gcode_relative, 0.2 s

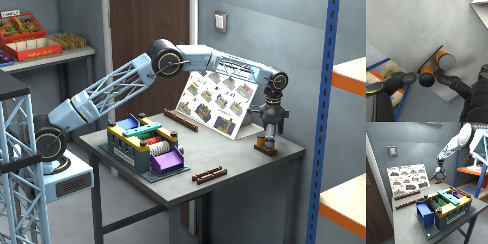R 889 -298 47, 0 0 -100, 79 62 -1, 46, tips 0 -36 158, 30 124 157, 0 33 160, -30 119 162. Base. Camera -761 -1801 1104, 57 72 -40, 78 -62 0

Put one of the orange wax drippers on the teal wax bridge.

G91 G1 X0.0 Y0.0 Z-1.6
